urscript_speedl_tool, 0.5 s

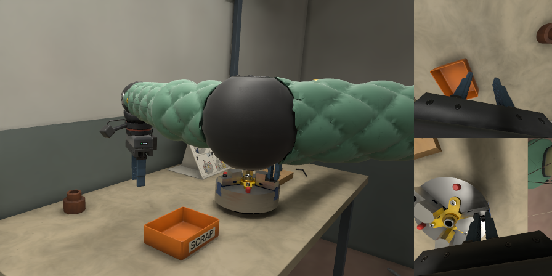R 223 326 1023, 0 100 0, 81 0 -59, 11. L -167 300 861, -1 100 0, -41 0 91, 46. Base. Camera 451, 1 21 98, 100 -5 0

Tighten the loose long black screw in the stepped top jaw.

speedl(in_tool([-0.001, 0.002, 0.000, 0.00, -0.01, 0.97]), a=5) # right
rq_move(255) # right
speedl(in_tool([0.000, 0.000, 0.000, 0.00, 0.00, 0.00]), a=5) # left
rq_move(149) # left
set_base([0.000, 0.000, 0.000])
